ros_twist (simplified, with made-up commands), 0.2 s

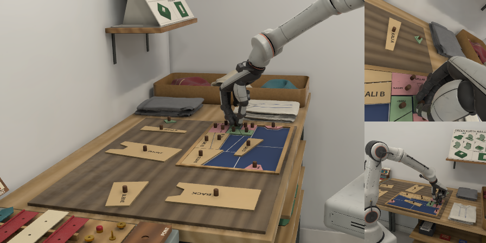R 630 -57 43, -6 -2 -100, 99 -14 -5, 3, tips 21 53 176, 34 77 178, 9 77 178, -14 58 89, -31 56 81. Base. Camera -323 1276 503, 65 -71 -27, -75 -66 -3

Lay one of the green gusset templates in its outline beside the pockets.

twist: {linear: {x: -0.004, y: 0.003, z: -0.013}, angular: {x: 0.01, y: -0.01, z: 0.02}}
gripper: {position: 0.001}
thumb: {thumb_x: 0.000, thumb_y: 0.000, thumb_z: 0.000}
index: {index_x: 0.000, index_y: 0.000, index_z: 0.000}
middle: {middle_x: 0.000, middle_y: 0.000, middle_z: 0.000}
ring: {ring_x: 0.000, ring_y: 0.000, ring_z: 0.000}
little: {little_x: 0.000, little_y: 0.000, little_z: 0.000}
cmd_vel: {linear: {x: 0.000, y: 0.000}, angular: {z: 0.00}}
